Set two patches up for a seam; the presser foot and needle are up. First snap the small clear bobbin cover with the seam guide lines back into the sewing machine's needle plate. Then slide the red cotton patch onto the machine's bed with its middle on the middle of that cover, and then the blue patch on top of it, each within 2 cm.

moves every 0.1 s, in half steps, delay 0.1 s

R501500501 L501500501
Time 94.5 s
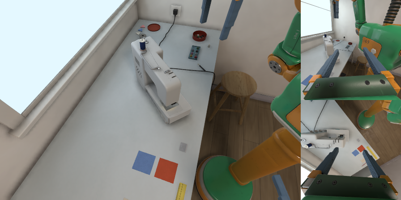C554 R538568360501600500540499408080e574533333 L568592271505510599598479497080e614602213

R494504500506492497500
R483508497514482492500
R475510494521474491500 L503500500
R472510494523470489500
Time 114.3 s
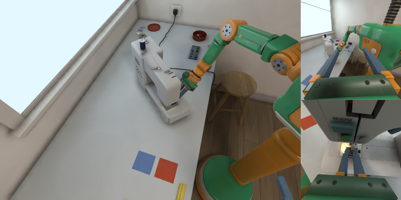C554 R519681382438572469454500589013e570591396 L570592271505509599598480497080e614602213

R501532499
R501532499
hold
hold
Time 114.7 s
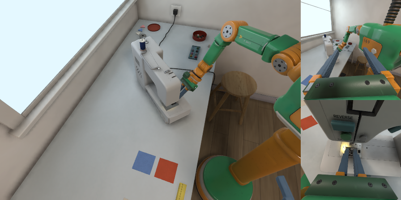C554 R519682382437571468455499589013e571592396 L570592271505509599598480497080e614602213

R503496500500500492500
R510464496500500494500
R536452474500500494500
R569462445503502494500
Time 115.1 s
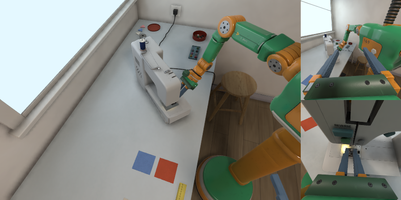C554 R520678382438572468455500589013e569587396 L567592272505510599598479497080e614603213

R574476424503514494500
R557488412502524493520
R539498405502516490500
R525502399502504490500
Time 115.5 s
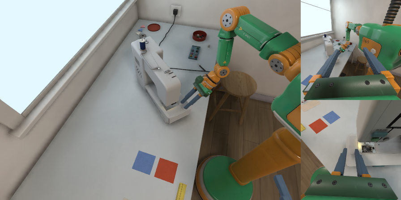C554 R533674364439576478466500594033e568581395 L569592271505510599598479497080e614602213

R505508398500502492500
R485514403500508494500
R468520409499518496500
R458524410499528496500
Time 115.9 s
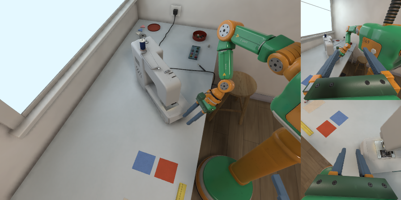C554 R530677345441579484473500596033e570598394 L568592271505510599598479497080e614602213

R453528410497534497500
R451528408499536499500
R451528411500534497500
R451528411499534496500
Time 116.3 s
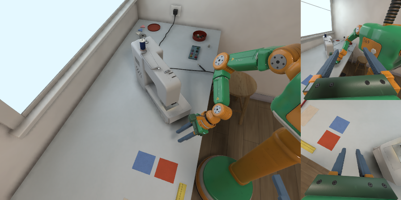C554 R520683327441580499499500600033e568624375 L568592271505510599598479497080e614602213

R451528411499536499500
R451526411499536499500
R455524418499532499500
R458522424499530499500
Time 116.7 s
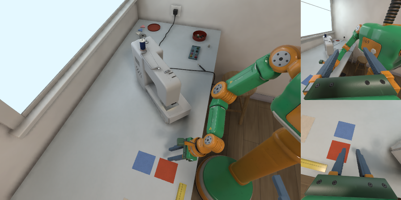C554 R511689311444582513522500598033e565630353 L568592271505510599598479497080e614602213

R473514446497520500500
R489504474497508500500
hold
R500500503499500501500
